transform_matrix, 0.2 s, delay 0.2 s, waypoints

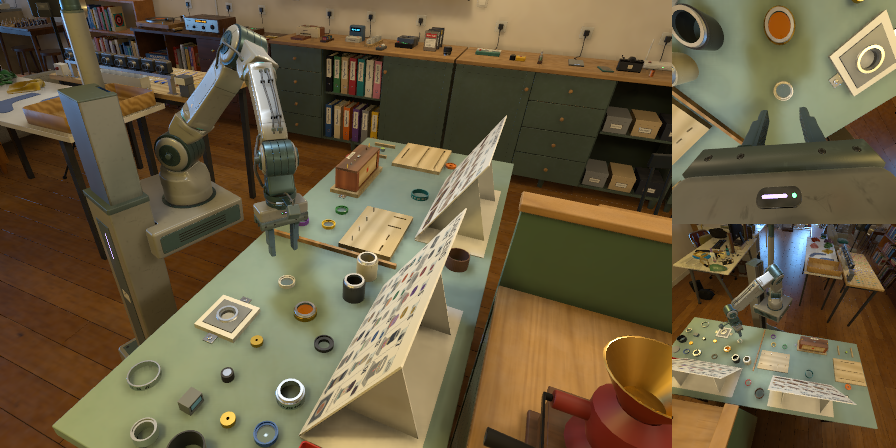R 13 -508 107, 0 0 -100, -95 31 0, 44. Base. Camera -489 -1122 680, 63 56 -54, 68 -74 2
matrix: -0.311 -0.950 -0.003 0.013 -0.950 0.311 0.003 -0.508 -0.002 0.004 -1.000 0.107; gripper: 0.044
base: 0.000 0.000 0.000

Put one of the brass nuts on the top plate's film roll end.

matrix: -0.020 -1.000 0.003 -0.074 -1.000 0.020 -0.004 -0.561 0.004 -0.004 -1.000 0.087
